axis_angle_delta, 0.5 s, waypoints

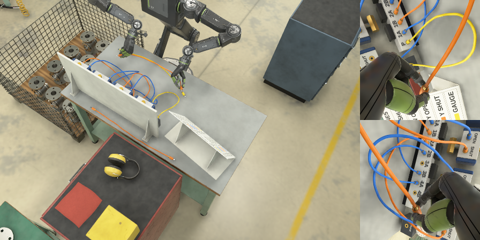R 442 -56 969, 49 -56 -67, 66 74 -14, 2, tips 13 35 125, 15 58 126, 6 45 62, -10 43 56, -22 42 51. L 434 405 968, 45 66 -61, -64 71 30, 2, tips 15 -34 124, 18 -58 125, 6 -45 63, -10 -43 56, -22 -42 51. Base. Camera 1389 955 2550, -42 -24 -88, -54 84 3

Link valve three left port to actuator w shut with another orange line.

right position: 9.9 5.2 1.3; rotation: -0.10 0.20 0.97 19.1; gripper: 0.0; thumb: 0.4 2.2 -0.8; index: 0.5 -2.3 -0.9; middle: 0.0 0.0 0.0; ring: -0.1 -0.1 0.1; little: 0.0 0.0 0.0
left position: 7.4 -5.8 4.7; rotation: 0.28 0.34 -0.90 20.7; gripper: 0.0; thumb: 0.2 -1.4 -0.5; index: 0.1 1.5 -0.6; middle: 0.0 0.0 0.0; ring: 0.0 0.0 0.0; little: 0.1 0.0 0.0
base: 0.0 0.0 0.0
